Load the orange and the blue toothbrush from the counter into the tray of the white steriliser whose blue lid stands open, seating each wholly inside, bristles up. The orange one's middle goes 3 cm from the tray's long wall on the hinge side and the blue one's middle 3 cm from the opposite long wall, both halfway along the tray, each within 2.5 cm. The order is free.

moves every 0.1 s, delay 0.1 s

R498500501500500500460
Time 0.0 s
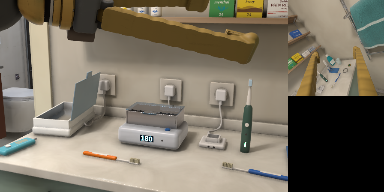C513 R532499378595510529523543412140

R501504504500500501460
R505511509500499502460
R510520517500497505500
R514529524501495509500
R516533527501495513460
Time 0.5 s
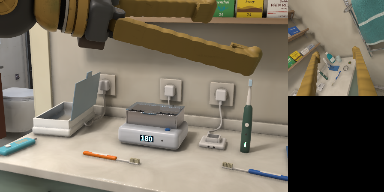C513 R536505384594515532522544413133

R516533527501495516460
R515532527500495518460
R515532527499496518460
R516534527497499518460
R517535528495500518460
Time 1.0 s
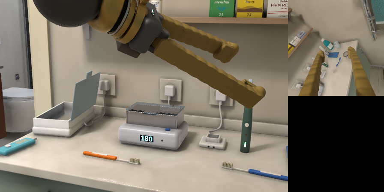C513 R546524399582543538514550415100

R516533526494501516460
R515530523493503512460
R512529523493504510460
R508525521494504508461
R507518515495504505500
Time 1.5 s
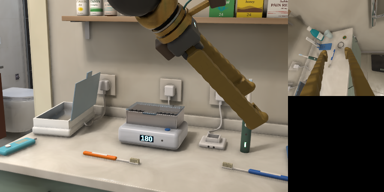C513 R555540411569567528497541409069

R506514512495503503500
R506515511495503502500
R505514512496504502500
R508521516493506503500
R515529522489508504500
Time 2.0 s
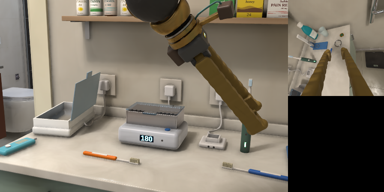C513 R559549418566573516488532406044

R518534526487511502500
R518533526487512499500
R517531525487512496500
R516530524487511494500
R516529524488511491500
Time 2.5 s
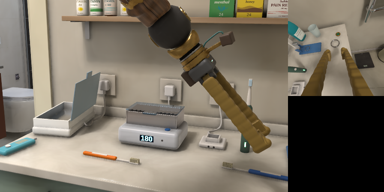C513 R569566431565574485468509406044

R517529524489510489500
R518530525491508489500
R518532526493506491500
R515529523496503494500
R511522518
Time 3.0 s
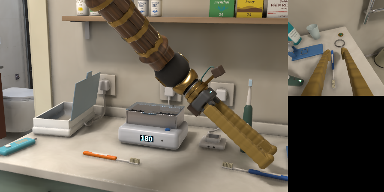C513 R579583445571559462454499411044

R506512510
R502504504500499499500
hold
hold
hold
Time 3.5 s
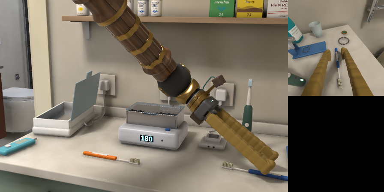C513 R582587449573557462454500411044

hold
R498501500
hold
R498500500
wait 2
R499500500500500500490
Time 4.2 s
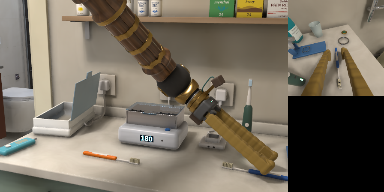C513 R582588449573557462454500411044

R499501500
R499504500
R499505500
R499505500
R499505500
R499506500500499500500
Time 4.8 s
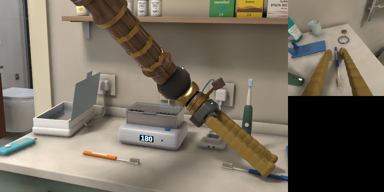C513 R582590449573557462454500411034

R498506500
R498505500
R499505500
R499505500
R499505500
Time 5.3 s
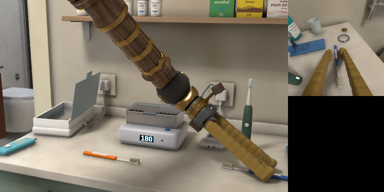C513 R582592449573557463455500411034

R499500500
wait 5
R499500500500500500466
hold
hold
hold
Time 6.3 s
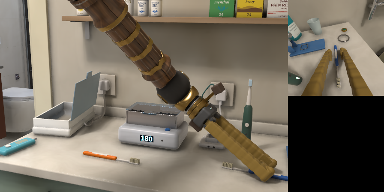C513 R582592448573558463455500411034

hold
hold
hold
hold
hold
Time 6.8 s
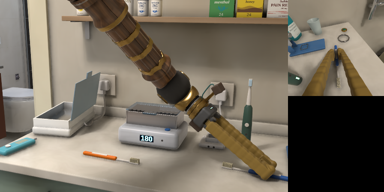C513 R582592448573558463455500411012

hold
hold
hold
hold
hold
R496494501
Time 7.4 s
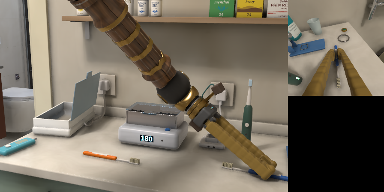C513 R582592448573558463455500411011

R491488502500499499500
R479485504500498500500
R465486507499496503500
R454486509498494505500
R448487510498493507500
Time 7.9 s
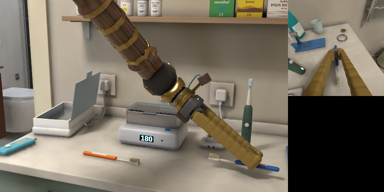C513 R571586451574558466460498408011

R446488510499490509500
R445490511499488511500
R445491511500487512500
R444492511500486512500
R444493511500485511500
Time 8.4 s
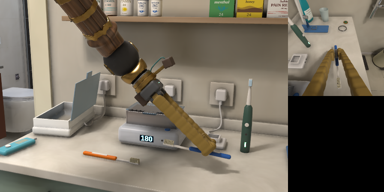C513 R541580456570569481482492402011

R444494511501485510500
R444494512501484510500
R444495512501484509500
R444496512502484508500
R444496512502484508500
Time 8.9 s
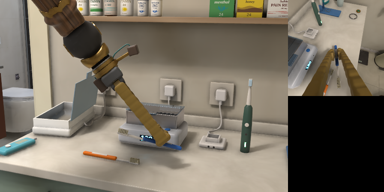C513 R511576462561579501512492401011

R444496513502484507500
R444497513502483506500
R444497513503483505500
R444498514503483504500
R444498516504483504500
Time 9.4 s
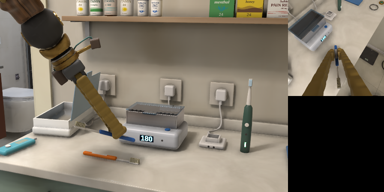C513 R480573469550584522542498409011

R444499517504483503500
R444500519504483502500
R444502521504483502500
R445503526505483501500
R447504530506483499500
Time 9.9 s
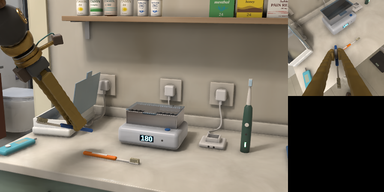C513 R451571479538583541568505427011

R450505536506483498500
R455505542507483498500
R464506548508485497500
R472505553509486496500
R482503556509487494500
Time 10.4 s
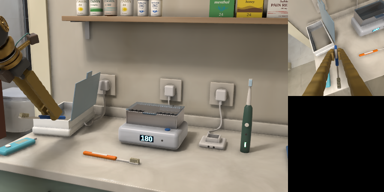C513 R430570500527576559587508451011

R487503557509488494500
R492504558509489494500
R495505558509490494500
R498506558508492494500
R500506557507494495500
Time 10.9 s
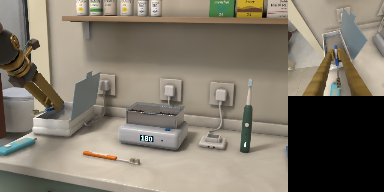C513 R425571531521565574595503470011

R501506555506495496500
R501507551505496497500
R501506539
R501504525503499499500
R501502513
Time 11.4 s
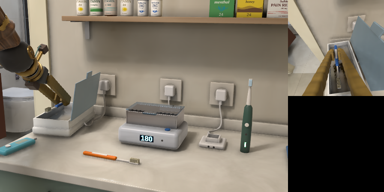C513 R425574556518558579597500477011

hold
R499501501
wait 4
R498502501
hold
hold
